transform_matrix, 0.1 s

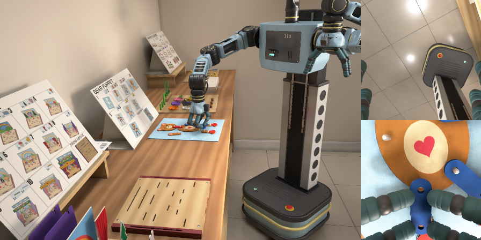R 573 -92 799, 0 -1 -100, -95 -31 1, 10, tips 19 -13 109, 19 13 109, -19 13 109, -19 -13 110. L 342 356 1086, 0 0 -100, 24 -97 0, 112, tips 19 66 131, 19 -66 131, -19 -66 131, -19 66 131. Base. Camera 1361 901 1343, -53 -77 -37, -81 59 -7
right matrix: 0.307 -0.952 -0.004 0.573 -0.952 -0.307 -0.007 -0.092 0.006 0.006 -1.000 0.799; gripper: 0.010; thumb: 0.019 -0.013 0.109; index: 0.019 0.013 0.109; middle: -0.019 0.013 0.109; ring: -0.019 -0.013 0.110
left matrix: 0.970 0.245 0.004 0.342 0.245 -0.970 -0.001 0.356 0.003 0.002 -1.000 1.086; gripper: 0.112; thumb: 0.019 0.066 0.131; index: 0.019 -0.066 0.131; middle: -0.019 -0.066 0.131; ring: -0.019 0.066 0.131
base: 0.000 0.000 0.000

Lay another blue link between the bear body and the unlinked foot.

right matrix: 0.306 -0.952 -0.002 0.574 -0.952 -0.306 -0.007 -0.091 0.006 0.004 -1.000 0.795; gripper: 0.000; thumb: 0.019 -0.011 0.108; index: 0.019 0.010 0.107; middle: -0.019 0.010 0.107; ring: -0.019 -0.011 0.109
